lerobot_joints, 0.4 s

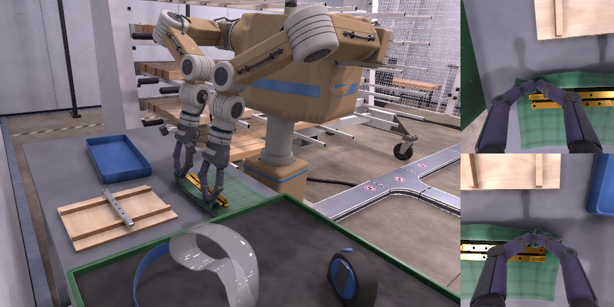R joints 97 -6 -119 86 -64 -4 -77, 405 -59 47, 21 -3 -98, -17 -99 0, 0, tips 0 -15 145, 0 2 143. L joints 99 4 -123 90 -55 -4 -104, 433 102 47, 21 -4 -98, -17 -99 0, 0, tips 0 5 144, 0 -10 144. Torso joints 570. Base. Camera 904 653 459, -66 -66 -37, -72 69 5
{"right_j1.pos": 96.6, "right_j2.pos": -6.4, "right_j3.pos": -118.8, "right_j4.pos": 86.1, "right_j5.pos": -63.5, "right_j6.pos": -4.2, "right_j7.pos": -77.4, "right_grip.pos": 0, "right_thumb_x.pos": 0.0, "right_thumb_y.pos": -14.7, "right_thumb_z.pos": 145.3, "right_index_x.pos": 0.0, "right_index_y.pos": 1.9, "right_index_z.pos": 143.1, "left_j1.pos": 98.6, "left_j2.pos": 4.2, "left_j3.pos": -122.8, "left_j4.pos": 90.0, "left_j5.pos": -54.8, "left_j6.pos": -4.1, "left_j7.pos": -103.8, "left_grip.pos": 0, "left_thumb_x.pos": 0.0, "left_thumb_y.pos": 5.0, "left_thumb_z.pos": 144.1, "left_index_x.pos": 0.0, "left_index_y.pos": -10.1, "left_index_z.pos": 143.8, "t1.pos": 569.6, "forward.pos": 0.0, "left.pos": 0.0, "turn_left.pos": 0.0}

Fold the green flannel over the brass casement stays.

{"right_j1.pos": 96.4, "right_j2.pos": -7.4, "right_j3.pos": -116.7, "right_j4.pos": 94.6, "right_j5.pos": -66.7, "right_j6.pos": -7.5, "right_j7.pos": -68.5, "right_grip.pos": 0, "right_thumb_x.pos": 0.0, "right_thumb_y.pos": -4.7, "right_thumb_z.pos": 141.3, "right_index_x.pos": 0.0, "right_index_y.pos": -7.1, "right_index_z.pos": 139.1, "left_j1.pos": 99.2, "left_j2.pos": 6.4, "left_j3.pos": -121.6, "left_j4.pos": 101.5, "left_j5.pos": -57.0, "left_j6.pos": -9.4, "left_j7.pos": -96.4, "left_grip.pos": 0, "left_thumb_x.pos": 0.0, "left_thumb_y.pos": -14.6, "left_thumb_z.pos": 132.7, "left_index_x.pos": 0.0, "left_index_y.pos": 16.3, "left_index_z.pos": 128.2, "t1.pos": 569.6, "forward.pos": 0.0, "left.pos": 0.0, "turn_left.pos": 0.0}
